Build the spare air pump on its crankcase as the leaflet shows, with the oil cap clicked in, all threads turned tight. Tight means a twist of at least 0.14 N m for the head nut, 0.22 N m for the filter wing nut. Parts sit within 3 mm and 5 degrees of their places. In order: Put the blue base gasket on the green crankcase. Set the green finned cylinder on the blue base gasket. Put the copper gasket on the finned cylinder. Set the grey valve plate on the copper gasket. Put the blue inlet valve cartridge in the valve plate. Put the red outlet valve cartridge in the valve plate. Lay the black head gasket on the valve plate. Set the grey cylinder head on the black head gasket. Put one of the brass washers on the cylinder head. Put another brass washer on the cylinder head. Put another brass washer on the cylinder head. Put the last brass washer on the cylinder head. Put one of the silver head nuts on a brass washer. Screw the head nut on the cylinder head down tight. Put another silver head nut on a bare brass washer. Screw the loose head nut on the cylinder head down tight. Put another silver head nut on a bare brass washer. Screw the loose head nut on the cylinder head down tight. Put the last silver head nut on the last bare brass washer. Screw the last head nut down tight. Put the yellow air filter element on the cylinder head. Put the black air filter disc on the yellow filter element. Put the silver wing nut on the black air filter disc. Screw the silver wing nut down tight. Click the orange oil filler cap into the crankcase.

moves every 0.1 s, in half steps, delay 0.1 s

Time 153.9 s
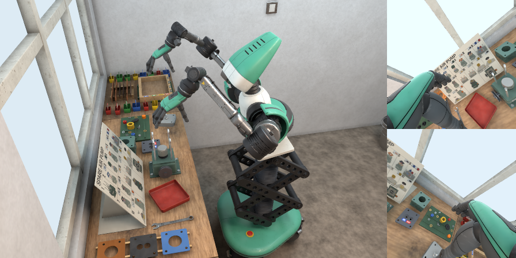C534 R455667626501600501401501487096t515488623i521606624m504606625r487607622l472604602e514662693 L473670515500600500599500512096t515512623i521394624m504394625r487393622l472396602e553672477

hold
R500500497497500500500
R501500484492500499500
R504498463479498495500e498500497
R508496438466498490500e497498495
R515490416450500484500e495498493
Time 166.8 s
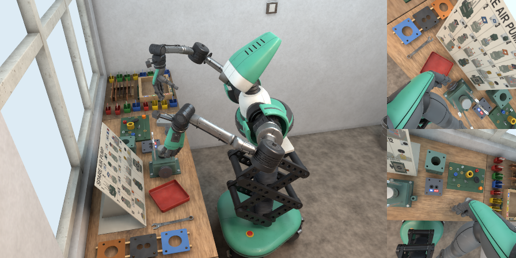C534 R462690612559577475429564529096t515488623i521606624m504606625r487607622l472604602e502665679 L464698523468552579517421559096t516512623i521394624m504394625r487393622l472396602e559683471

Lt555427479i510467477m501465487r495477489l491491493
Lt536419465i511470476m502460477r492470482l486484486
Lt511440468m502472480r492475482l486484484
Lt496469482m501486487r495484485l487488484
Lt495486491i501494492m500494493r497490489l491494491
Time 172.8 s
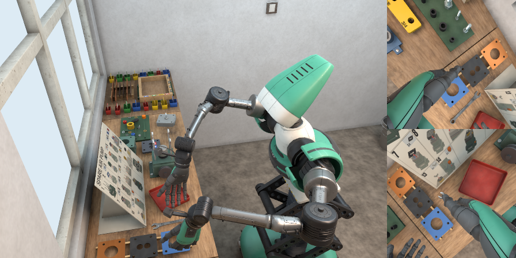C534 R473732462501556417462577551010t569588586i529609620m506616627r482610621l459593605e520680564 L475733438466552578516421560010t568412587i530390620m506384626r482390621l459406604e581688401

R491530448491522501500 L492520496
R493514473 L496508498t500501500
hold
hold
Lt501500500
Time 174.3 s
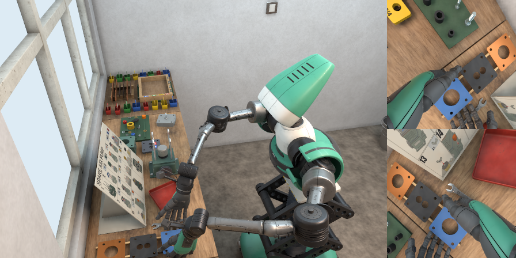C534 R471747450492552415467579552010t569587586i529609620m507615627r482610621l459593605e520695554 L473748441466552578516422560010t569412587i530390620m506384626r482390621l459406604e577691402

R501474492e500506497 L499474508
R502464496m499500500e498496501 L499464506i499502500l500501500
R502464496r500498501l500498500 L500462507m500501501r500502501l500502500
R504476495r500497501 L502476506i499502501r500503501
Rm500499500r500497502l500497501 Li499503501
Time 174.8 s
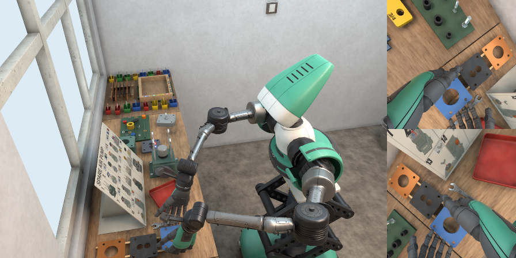C534 R471741449492553416467578553012t569587586i529610619m505618626r482612620l459595604e520696552 L473741442466553577516422560012t569412587i530389619m505382626r482389621l459406604e577690403

Ri500498501 Lm500502501r500503501l500502501
Rm501498500r500496502l500496501 Li499503501r500503501
Rl500496501 Li499504502m500502501
R504492499497498500500 L500492510r500504501l500503501
R504474512497494500500m500499501r501496501 L502474523503496500500i498504502
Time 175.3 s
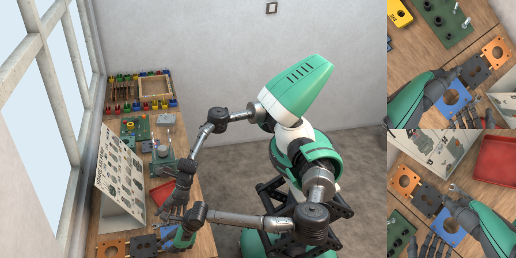C534 R471740450492553416466578552011t569587586i529610620m506617626r481610621l458594604e520695553 L473741442466553577515422560011t569412587i530389619m505383627r481390621l459406604e578689403

R503452525497490500500l500496502 L503452539503490500500m501502500
R503430542497486500500 L507430556503484500500i499504501m501502500l500502501
R504416551497482500500 L510416566503482500500r501503501
R504412555497480500500l501496501 L509410572503482500500e495458513
R504410555497480500500 L509410572503482500500e491452518
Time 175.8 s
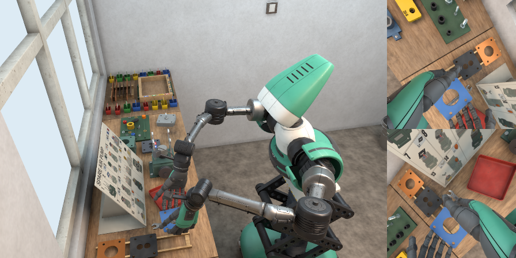C534 R472725460501554416461578549011t569587586i529609620m505616627r481610621l458594605e518690563 L474725452457553573508422562010t569412587i529390620m505384627r481390621l458407604e578685404

R504410555496480498500e499468552 L508412570503480500500
R506412554496478498500m501499500e502468545 L509412572503480500500i498504501
R506414557497478500500m501500500r501497500 L509412576504480502500
R506422564497476500500i499499500 L509420584504478502500
R507440576496472498500 L510438595504474502500
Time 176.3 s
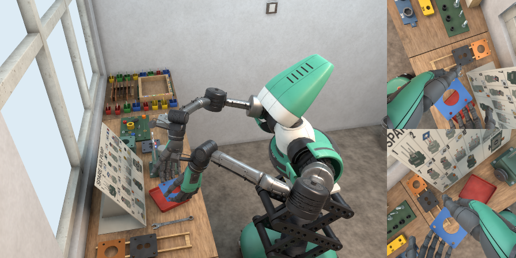C534 R473701479519554418452578540011t569587586i530609620m506617627r482609621l459594604e518681578 L477701472443554562495422563010t569412587i529390619m506384627r481391621l458407605e573669412

R506458586496468498500 L511456607504470502500i499504502
R508476592496466498500m499499500r501497501 L511476614504468502500e465442568
R510488595496466498500 L511490617504466502500
R510496595497466500500 L512494618502466503500m500501500l500503501
R510500595499466498500r501497502e511510558 L512496618502466503500r501503501
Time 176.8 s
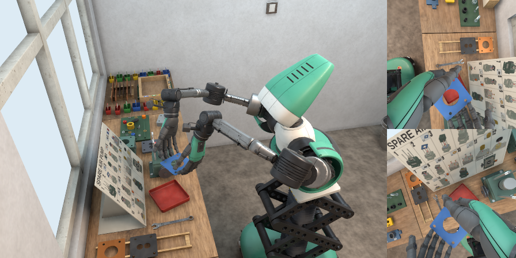C534 R474696505541554426442578524011t569587586i529610619m505617626r482610620l458594604e519684595 L480696499428554543477422559010t569412587i529391620m506384627r481390621l458406604e563655431

R511498592498466497500 L510496615504468502500
R511498585498468497500l501495501 L508496609505470504500
R512500567498474497500i499497502 L506498589503474505500l501504501
R511498544498480497500m500499501r501496501 L502496562503482505500
R511498519l501494502 L498496533m501501501
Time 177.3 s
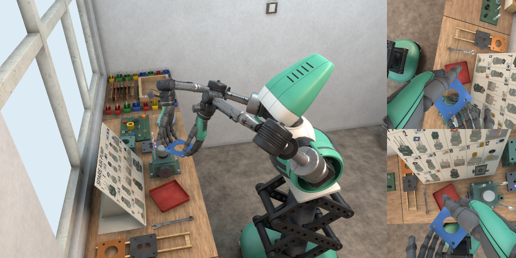C534 R475696527558554439438578510012t569587586i529611620m505617626r482610621l459594604e522686605 L483696522420554525464422552010t569412587i529390620m505383626r482390621l459406604e556649455

R510498500i499496501r501495501 L496498512503496505500i500504501
hold
L494496502i499505501
Rm501498500 Li499505501
Lm500502501
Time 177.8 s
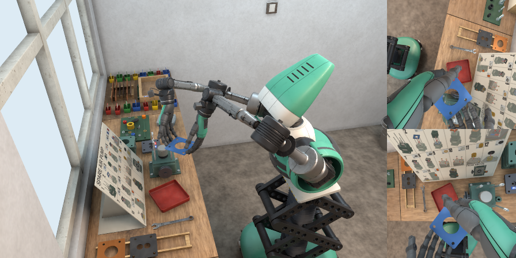C534 R475696528559554439438578509011t569587586i529610619m505617627r482609621l459594604e522686605 L483696523419554524463422551011t569412587i529390619m506383627r482390621l459406604e555649456

Ri499496501l501494502 Lr501504502l500505501 B500498501
Rr500496502 B500497503
Lm499502500l500505502 B500496504
B499495504
B499493504
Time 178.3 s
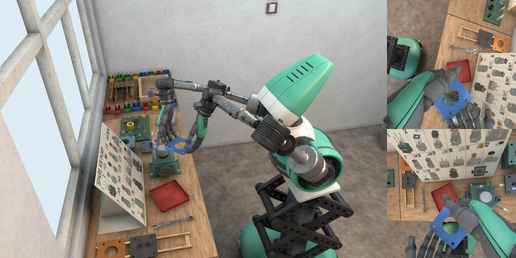C534 R475696528559554440438578509011t569587586i529610619m506616627r481609621l458593604e521686606 L483696523419554523463422551010t569412587i529390619m506384627r482390621l459406604e556649457

Li499505502 B500492505
Ri499496502m500500501 Lr500504501 B500492506
Rr501497501 B499491506
Lm500501501 B499490507
Rm500499500 B500490507
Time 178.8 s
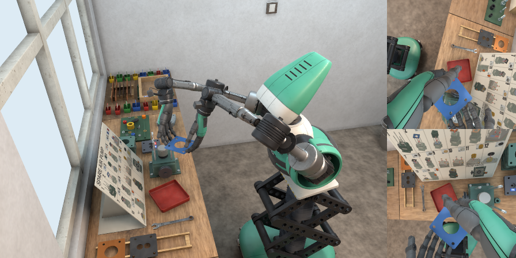C534 R475696530560554441437578507011t569587586i529610620m506617627r482610621l459593604e519686609 L483696525419554522462422550010t569412587i529390619m505384627r481390621l458407605e557649461

B500490507
Rr501496500 Lm501501500r501504501 B499489507
B499489508
B500490508
Ri498496501r501497501 B500490508
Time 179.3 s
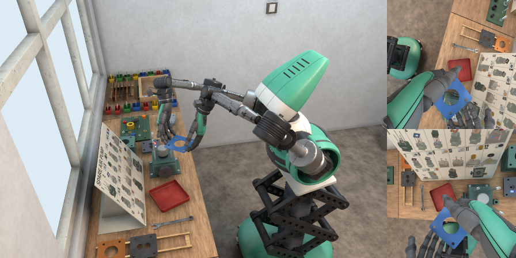C534 R474696532562554443437578505011t569587586i529610620m506617627r482609621l459593604e516686612 L482696527418554519460422549010t569412587i529390620m506383627r482391621l459407605e558649464

Lr501503501 B499490507
Ll501505501 B499490507
Rl502494502 B500491506
B500492505
Rm500499500r501497502 B499493505
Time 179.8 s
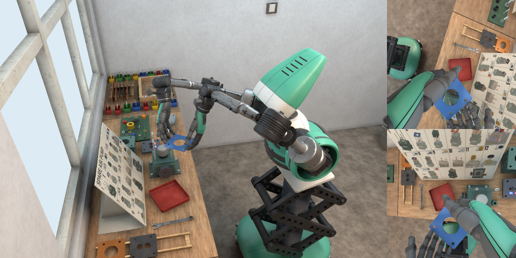C534 R474696533563554444437578504011t569587586i529610619m506617627r482609621l458593604e514686614 L482696529418554517459422548010t569412587i529390620m506384627r482391621l459407604e559649467

Lr501503500l500505501 B499494505
B500495504
B500497502
Ri499495502 Lr500503501 B500498501
hold
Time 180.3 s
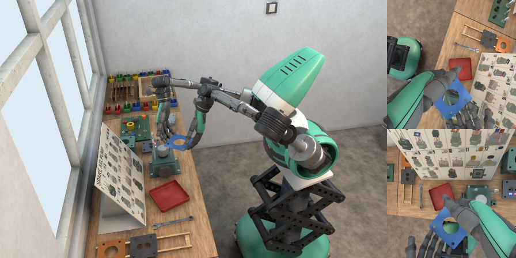C534 R473696534564554445437578503011t569587586i529610619m505617627r482610621l459593604e512686615 L481696530417554516459422547010t569412587i529390620m506384627r482391620l459406604e560649470

B500499501
Ll500506502 B500498501
Rr500496501 B500497502
B500496503
Ri498495501 Lm499500500r501502502 B499495504
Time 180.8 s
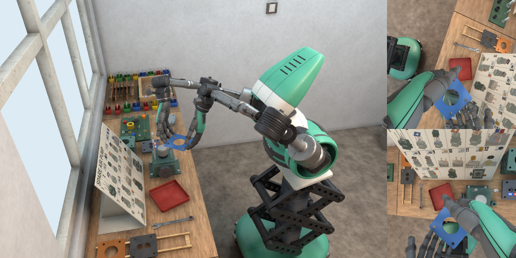C534 R473696534564554446437578503011t569587586i529610620m506617627r482610621l459593605e512686616 L481696530417554516458422547010t569412587i529390620m506384627r482391621l459407604e560649470

Rr501497500 Li500505502 B499494504
B500493505
Ll500506502 B500492506
Lm501500500 B500491507
B499490507
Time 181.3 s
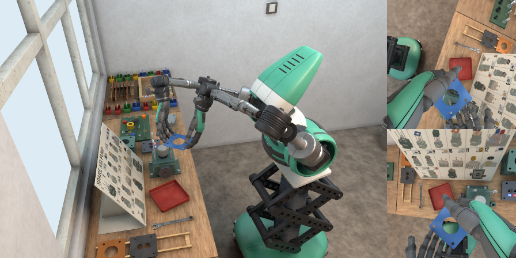C534 R473696535565554447437578501011t569587586i529610619m506616627r482609621l459593605e509686617 L481696531417554514457422546010t569412587i529391620m505383627r482390622l459406604e561649473

Ri498494502r500497501 Ll500506502 B499489507
Lr500504500 B499489507
B500490508
Rr501497502 B500490508
B500490507
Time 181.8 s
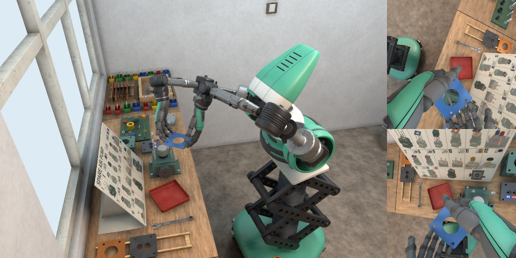C534 R472696537567554449437578500011t569587586i529610619m506616627r481609621l459593605e507686620 L480696533417554512456422545010t569412587i529391620m506383627r482391621l459406605e562649477

B499490507
Ri498494503 B499490507
B499491506
Li500505501 B500492505
B500493505
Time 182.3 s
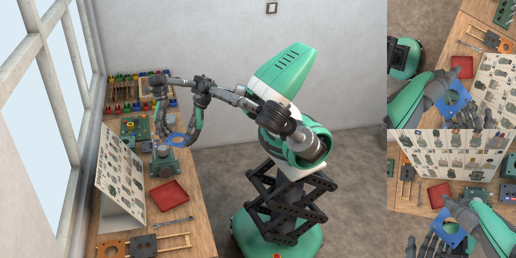C534 R471696538568554450437578498011t569587586i529610620m506616627r482610621l459593605e504686623 L480696535416554510455422544010t569412587i529390620m506383627r482391621l459407605e562649481

Lm500501500r501503501 B500494505
Ri498494501r500497501 B499495504
Rm500500501 Lr501502502 B500496502
B500498501
Rr501497500 Ll500506501
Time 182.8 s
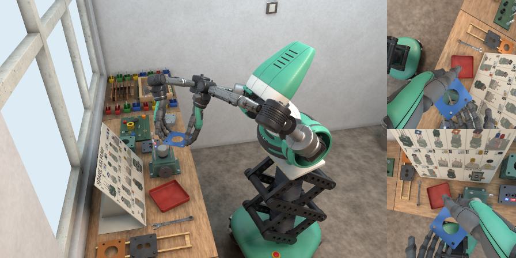C534 R471696539569554451437578497011t569587586i529609620m506617627r481610621l459593605e502686624 L479696536416554509454422543010t569412587i529390619m506384626r482390621l459407605e563649483

Rm500499500 Lr500503501 B500499501
Rm500500499 Li499505502m500500501 B500498502
B500497502
Lr500503500 B499496503
B499494504
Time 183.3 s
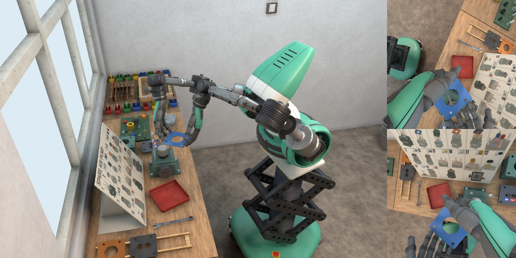C534 R471696539569554452437578497011t569587586i529610619m506617626r482609621l459593605e502686624 L479696536416554508454422543010t569412587i529391620m506383627r482390622l459407604e563649484

B500493505
B500492505
Lr501502501l500506502 B500492506
Rr500498501 Li500505501 B499491507
B499490507
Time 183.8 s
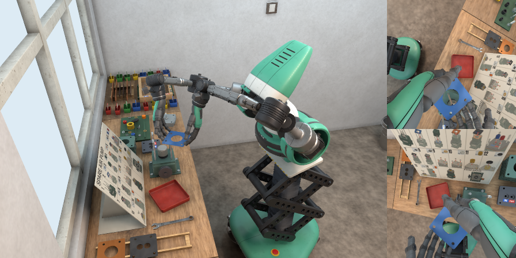C534 R470696540570554453437578496011t569587586i529610619m506617626r482609621l459593605e500686625 L478696537416554506453422542010t569412587i529390620m506383627r481390621l458407604e563649486

Lm500500499 B499490507
Rr501497502 B500490507
B500489508
Ri497494502 Li500505502 B500489508
B499490507
